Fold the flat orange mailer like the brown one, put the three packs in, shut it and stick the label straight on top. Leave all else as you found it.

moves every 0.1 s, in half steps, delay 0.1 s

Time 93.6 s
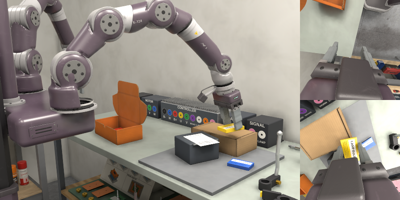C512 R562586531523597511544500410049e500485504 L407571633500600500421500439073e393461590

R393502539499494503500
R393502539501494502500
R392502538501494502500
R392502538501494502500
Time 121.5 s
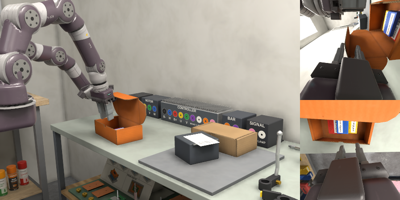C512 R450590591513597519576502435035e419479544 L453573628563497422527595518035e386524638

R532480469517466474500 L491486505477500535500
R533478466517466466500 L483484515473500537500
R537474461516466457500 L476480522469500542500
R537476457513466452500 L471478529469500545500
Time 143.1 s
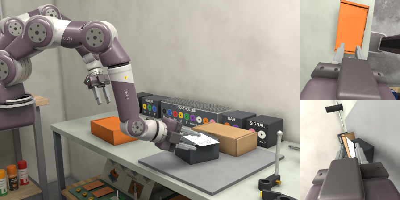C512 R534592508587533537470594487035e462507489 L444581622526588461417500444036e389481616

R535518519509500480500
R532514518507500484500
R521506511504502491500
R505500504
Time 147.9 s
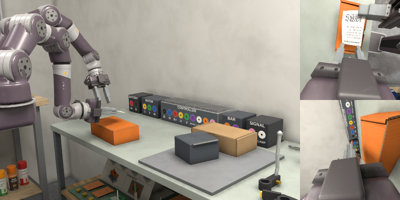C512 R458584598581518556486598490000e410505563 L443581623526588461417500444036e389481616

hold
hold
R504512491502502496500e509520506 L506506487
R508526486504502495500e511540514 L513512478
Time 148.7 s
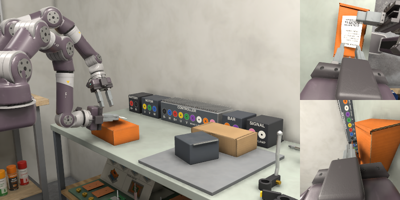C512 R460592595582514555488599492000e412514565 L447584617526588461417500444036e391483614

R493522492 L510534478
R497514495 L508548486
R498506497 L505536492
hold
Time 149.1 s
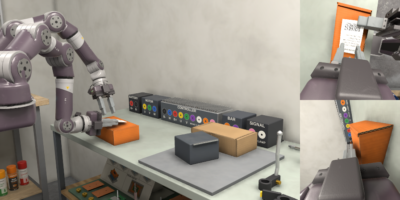C512 R459596594582514555488599493000e412519565 L449593614526588461418499443036e396489613

hold
hold
hold
hold
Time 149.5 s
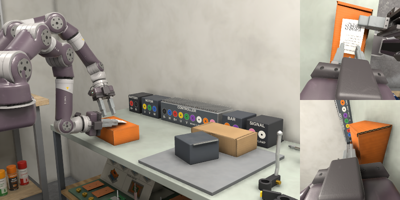C512 R459596594582514555488599493000e412519565 L449593614527588461418500443036e396489613

hold
hold
L498498497
hold
hold
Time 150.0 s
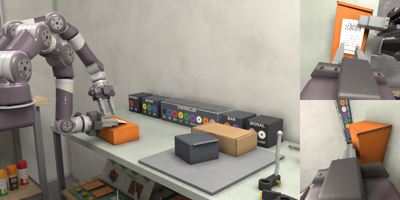C512 R459596594582514555488599493000e412519565 L449593614527588461418500443036e396489613

L501512497
L501524497
L500524496
L498516497
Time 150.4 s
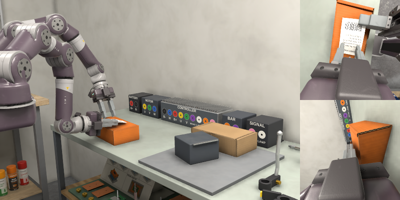C512 R459596594582514555488599493000e412519565 L449596613527588461418500443036e396491613

L499512498
L499512498
R501498497
hold
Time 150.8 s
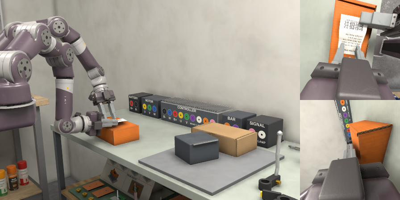C512 R459596594582514555488599492000e412519565 L449599613527588461418500443035e397493614

hold
R502496496500500500514
R501492497
R499490498
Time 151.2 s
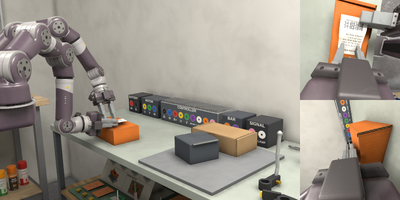C512 R459596594582514555488599492014e412519565 L449599613527588461418500443035e397493614

R499492498
hold
R501498495
R518494475
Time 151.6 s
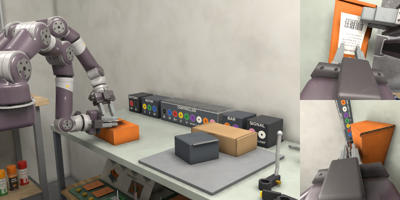C512 R459595594582514555488599492014e412518565 L449599613527588461418501443035e397493614

R536490452498500501500
R552492447494500509500
R558498453487500517500
R559506462482500525500
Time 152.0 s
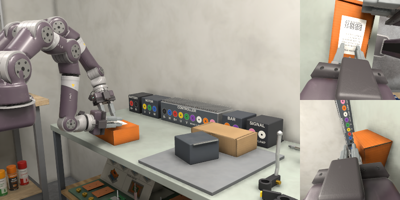C512 R467594585581520555484598489014e425512558 L449599613527588461418501443035e397493614

R556516469481498526500
R541536482483498522500
R521554496487498517500
R500546512493500511500
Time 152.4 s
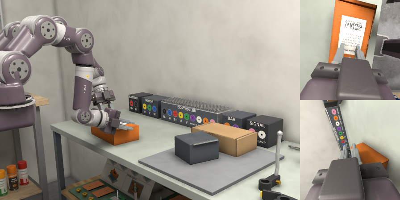C512 R477598579576538552469592478014e434507551 L449599613527588462418501443035e397493614

R487526517 L500506496
R487510513 L508506483
L520506467
L527506456
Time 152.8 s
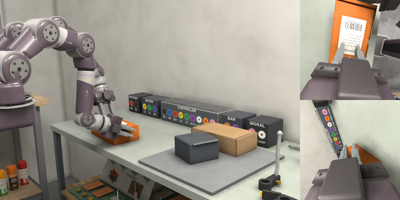C512 R476605582574544551464590475014e434511553 L450599613527588462418501443036e398493613

L528506453
L526504454
L526504454
L527504456
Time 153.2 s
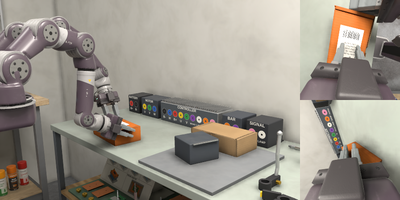C512 R476605582574544551464590475014e434511553 L456599604527589462418501443036e401494608

L529504455
L527504456
L525500459
L516488472
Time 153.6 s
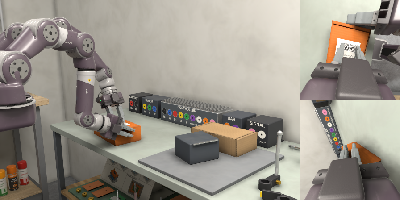C512 R476605582574544550464590475014e433511554 L462599595527589462418500443036e405495601

R499496498 L504472491
R507478481 L491446508
R516458465 L478432518
R514448457 L461442533
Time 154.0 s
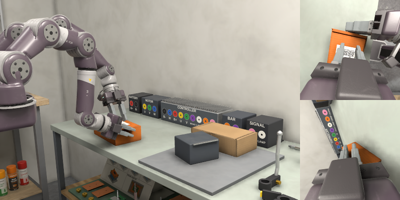C512 R477604581574544551464590475014e434509552 L463593594527588462418500443036e403491601

R505444455 L447460548
R498442459 L441470557
R495442461 L440474560
R495442461 L440474560
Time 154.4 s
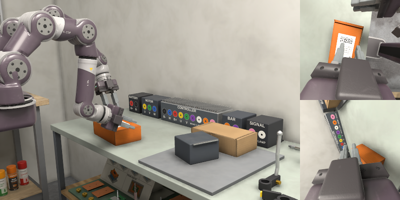C512 R478592572574544551464590475014e437498544 L453584603527588461418500443036e395482605

R495446461 L440474560
R497466476 L439474558
R499488491 L439474558
L439476558
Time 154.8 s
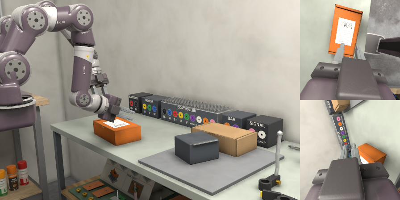C512 R477582564574544551464590475014e437487536 L440577617527588461418500443036e385475613

L443478556
L462484534
hold
L497498499
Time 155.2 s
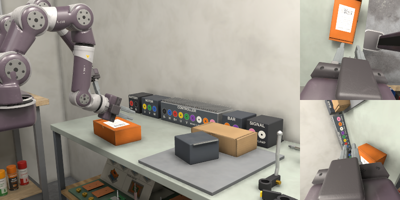C512 R478582565574544551464590475014e437487537 L431574627527588461418500443036e380473617

hold
hold
hold
hold
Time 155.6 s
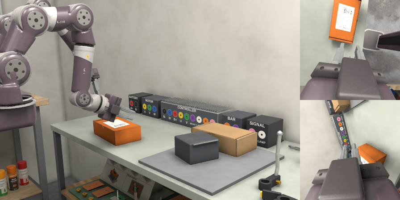C512 R478582565574544551464590475014e437487537 L431574627527588461418500443036e380473617

hold
hold
hold
hold
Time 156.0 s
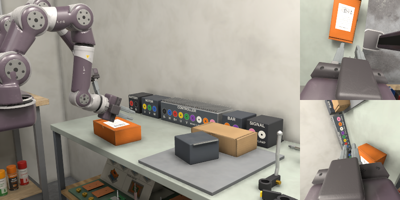C512 R478582565574544551464590475014e436487537 L431574627527588461418500443036e380473617

hold
hold
hold
hold
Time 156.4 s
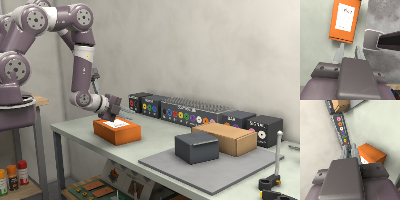C512 R478582565574544551464590475014e437487537 L431574627527588461418500443036e380473617

done
